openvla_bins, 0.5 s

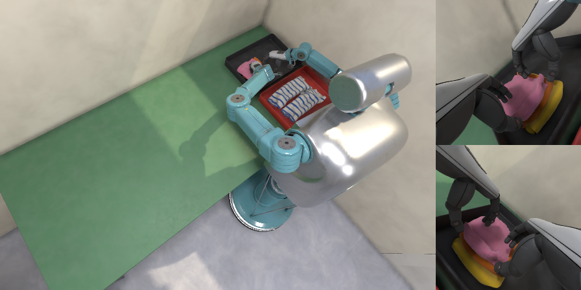R 285 -437 1398, -27 45 85, -75 -66 11, 46, tips 15 17 124, 21 77 125, 4 77 125. L 209 -384 1370, 2 25 97, 32 92 -25, 46, tips 15 -16 125, 21 -77 126, 4 -77 125. Base. Camera 1939, 13 -39 -91

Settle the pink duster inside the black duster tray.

125 134 140 124 131 128 121 128 128 128 128 128 128 128 128 128 126 134 143 125 129 127 122 128 128 128 128 128 128 128 128 128 128 128 128
